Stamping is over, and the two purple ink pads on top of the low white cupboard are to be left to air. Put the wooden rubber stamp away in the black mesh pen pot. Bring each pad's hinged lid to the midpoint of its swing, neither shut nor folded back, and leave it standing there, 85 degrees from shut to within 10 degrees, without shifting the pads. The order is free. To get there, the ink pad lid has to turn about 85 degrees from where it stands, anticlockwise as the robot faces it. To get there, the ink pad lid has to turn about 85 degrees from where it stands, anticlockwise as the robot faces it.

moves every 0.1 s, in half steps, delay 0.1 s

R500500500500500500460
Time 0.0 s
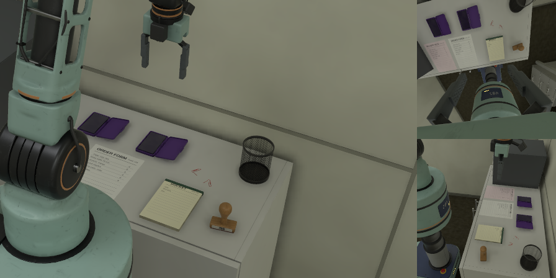C538 R490709575500600500592500461080e455595505

R496510507500500502460
R490526519501500504460
R483554539504500509500
R475578557508500515460
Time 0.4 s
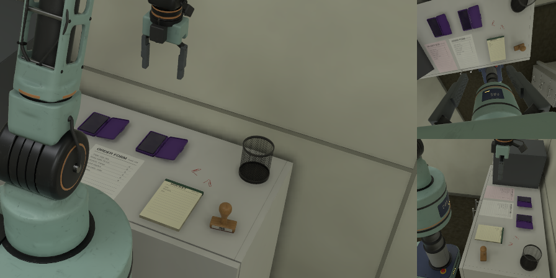C538 R490711577499600500592501461064e455596507

R467596569509500520467
R463604577510500524500
R459608580513500528500
R460608583516500531500
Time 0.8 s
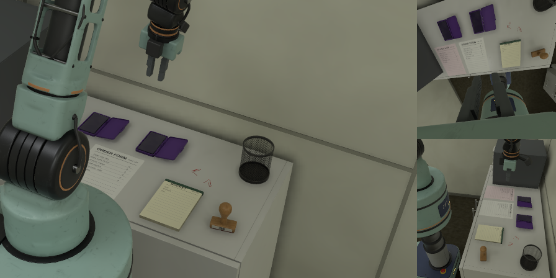C538 R484727588487599505591514461018e462602520

R460608582516502533500
R460606583517502535500
R458606582517500535500
R460606583517500535500
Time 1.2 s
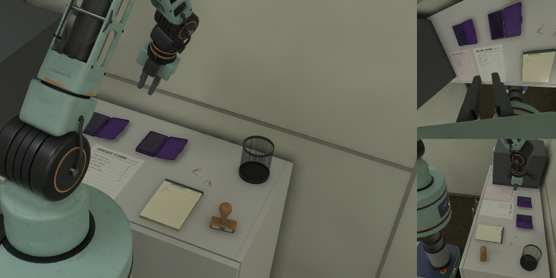C538 R477745602469594513586534463018e475614535

R460606582517500535500
R460604583517500535500
R460604582516502533500
R461606579516502531500
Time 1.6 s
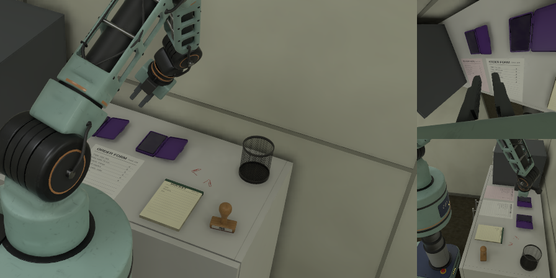C538 R470763616450584520578554467018e491634546

R462604573513502528500
R466600564511500522500
R471586550508500517500
R478570536507500513500
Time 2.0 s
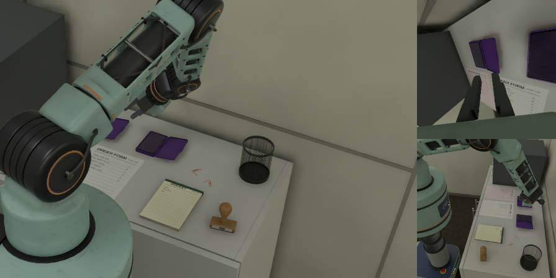C538 R464781628438574526568567471018e501658554

R485548522
R490530511
hold
R498506500
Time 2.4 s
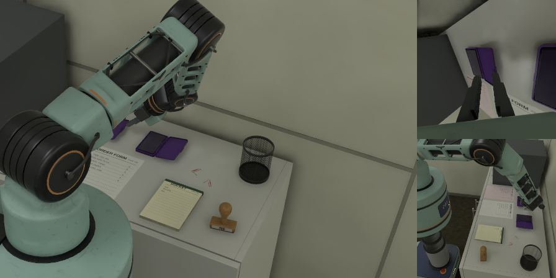C538 R462789632435571527565571472018e503671557

hold
R500500500
hold
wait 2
R497520497
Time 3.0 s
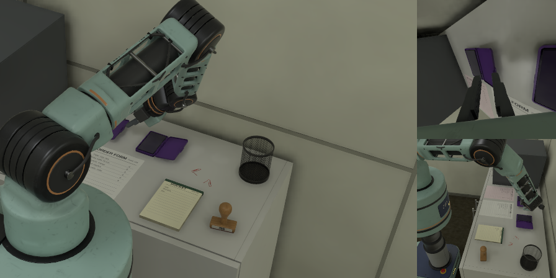C538 R461790632435571528565571472018e503672558

R492540494
R488548495
R484538502
R482520504
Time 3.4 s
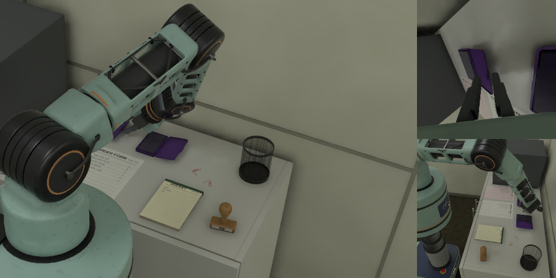C538 R460796632435571528565571472018e504676558

R481508507
R487496505
R491490504
R495480503
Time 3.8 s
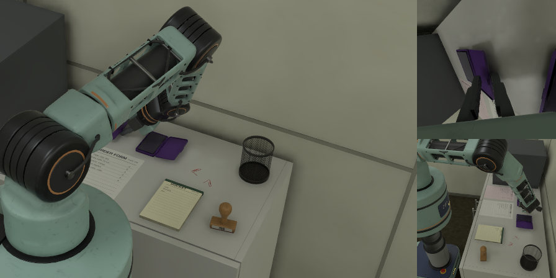C538 R457797633435571527565571472018e502679560

R494474501
R492468502
R488468503
R489470505
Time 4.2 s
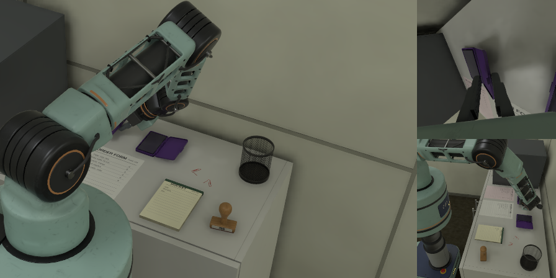C538 R456792633435571528565571472018e502674559

R487476505500500502500
R491490504501500506500
R492504502504500509500
R492516502
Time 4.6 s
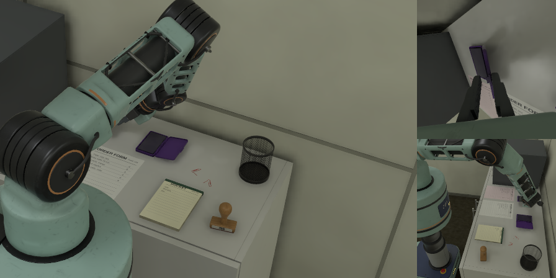C538 R454790634434570528564572473018e501673559

R491516504
R489512505
R491506504
R494504501
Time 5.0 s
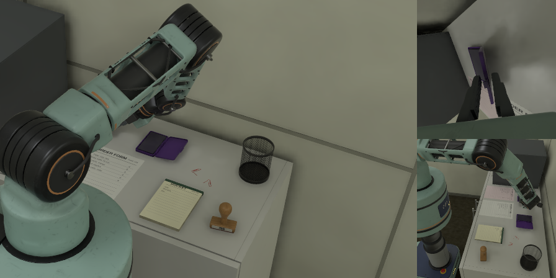C538 R453792635432568529562574474018e503677559

hold
hold
R500500500500500500482
hold
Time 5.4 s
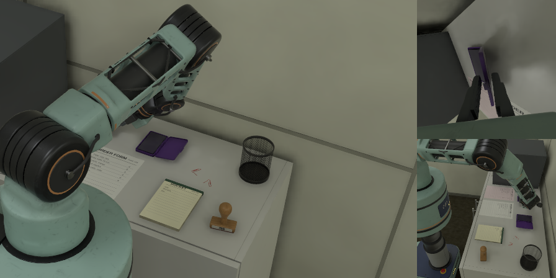C538 R452793635432568529562574474018e502677560

hold
R500498498
hold
hold
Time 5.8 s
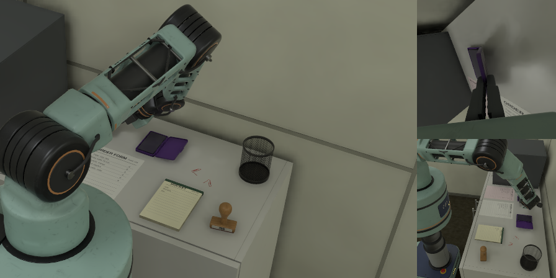C538 R453793635432568529562574474003e502678560

R500498500500500498500
R500496500495500487500
R498494500488500474500
R496490501483500463500
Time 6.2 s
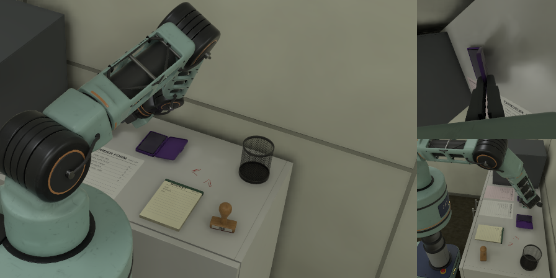C538 R453792635435570528565571472003e501677560

R496490501482500459500
R498492500484500459500
R498492500484500459500
R496494501482500459500
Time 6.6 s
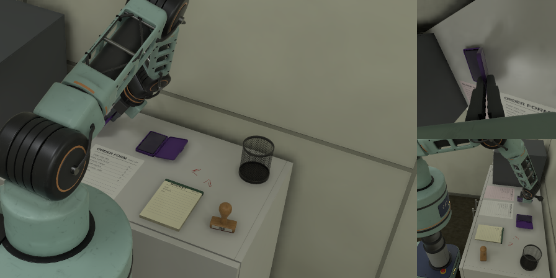C538 R452791635452586520579552466003e485664566

R496494501482500457500
R497494503482500457500
R497494503484500457500
R497496503484500459500
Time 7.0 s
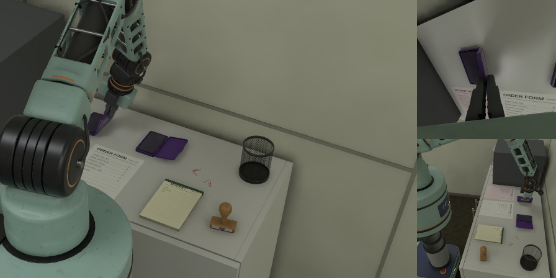C538 R452790635474596511588528462003e463657572

R496498501482500459500
R496498501482500459500
R494498501482500459500
R494498501488500466500
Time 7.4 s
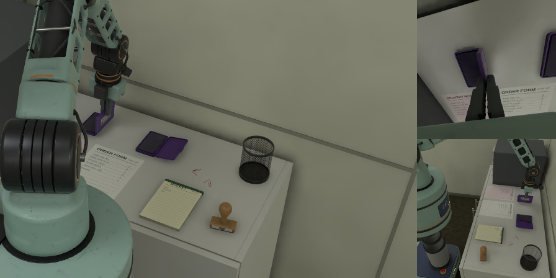C538 R451790635497600501592503461003e440658574

R496498501490500476514
R500498500494500485512
R502498500
hold
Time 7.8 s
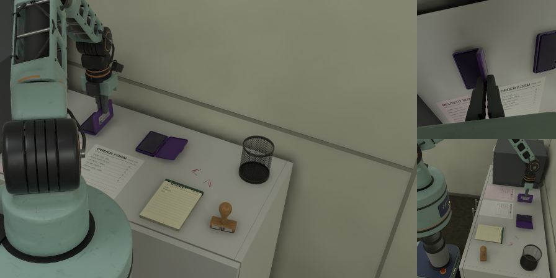C538 R450790636511599495591488461003e427663574

R501500498500500500500
hold
hold
hold
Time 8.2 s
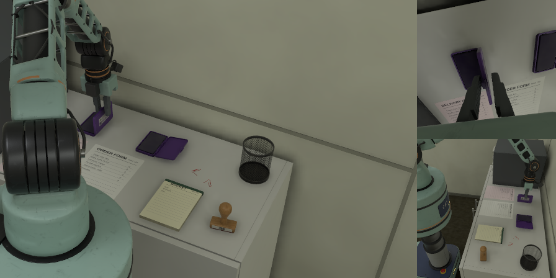C538 R450790636512599495591487461018e426663574

R498478500
R498454500500500502500
R505426497504500507500e514440482
R524420490506500517500e543422475
R556442476510500526500e595422477
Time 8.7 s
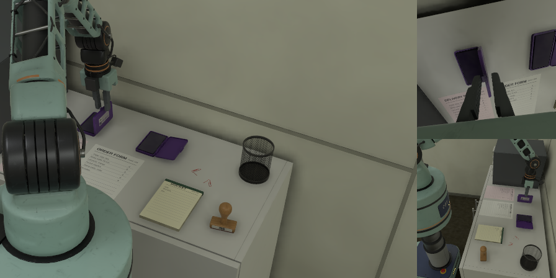C538 R450784636511599496591489461018e426658573

R584476466515500536500e648438481
R597504458518500541500e682458479
R597514460519500545500
R592514462519500545500
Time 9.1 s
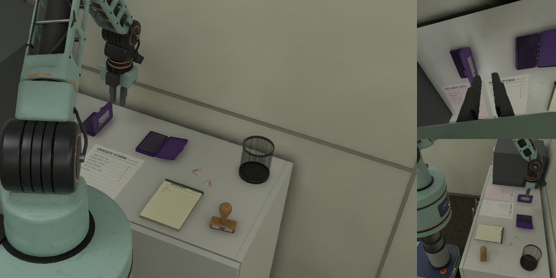C538 R462778631493600503592508461018e446647569

R588512465519500545500
R588512463519500545500
R588512463519500547500
R592514462519500547500
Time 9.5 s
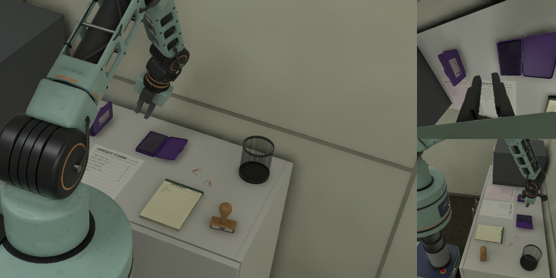C538 R477780625468594513586535463018e479648562

R596518461519500547500
R597524460518500541500
R592530462517500535500
R571536471513500528500
